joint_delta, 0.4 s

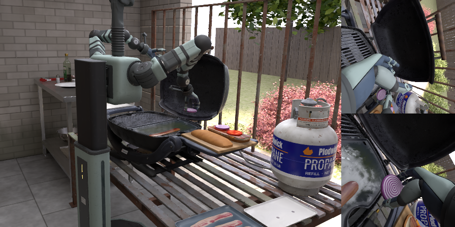R joints 127 29 46 129 47 26 -8, 460 -126 362, 0 0 -100, 99 15 0, 69, tips 13 -2 104, 18 79 105, 3 80 105, -11 74 102. L joints 148 55 75 140 61 12 113, 467 116 658, 68 -73 1, -48 -43 77, 39, tips 12 -4 104, 13 -74 105, 6 -37 62, -8 -34 55. Torso joints 781. Base. Camera -845 -1388 772, 66 72 -24, 74 -67 2

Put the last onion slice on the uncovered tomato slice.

R499497501498501499502485t500506501i500496500m500499500r500500500 L499503499500499500497500t500500500i500500500m500500499r500500500 B464395404
